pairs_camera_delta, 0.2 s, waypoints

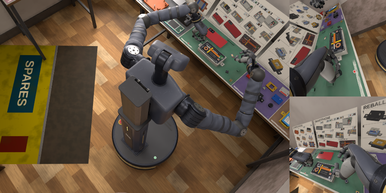R 545 -246 1441, -56 -31 76, 74 -61 29, 10, tips 18 29 106, 18 65 108, 7 44 74, -10 40 66, -22 39 59. L 350 -376 1638, -12 49 86, -84 -52 18, 0, tips 18 -36 106, 19 -55 107, 7 -44 66, -10 -41 59, -22 -41 53. Base. Camera 2164, 4 -40 -92

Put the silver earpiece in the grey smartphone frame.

R: position x=+0 y=+0 z=+0 grip=-1 thumb thumb_x=+0 thumb_y=+0 thumb_z=+0 index index_x=+0 index_y=+0 index_z=+0 middle middle_x=+0 middle_y=+0 middle_z=-1 ring ring_x=+0 ring_y=+1 ring_z=+0 little little_x=+0 little_y=+0 little_z=+0 | L: position x=-8 y=+8 z=+22 rotation rx=-0.1 ry=-1.0 rz=-1.9 thumb thumb_x=+0 thumb_y=-2 thumb_z=-1 index index_x=+0 index_y=+2 index_z=-1 middle middle_x=+0 middle_y=+0 middle_z=+0 ring ring_x=+0 ring_y=+1 ring_z=+1 little little_x=+1 little_y=+1 little_z=+1 | base forward=+0 left=+0 turn_left=+0.0
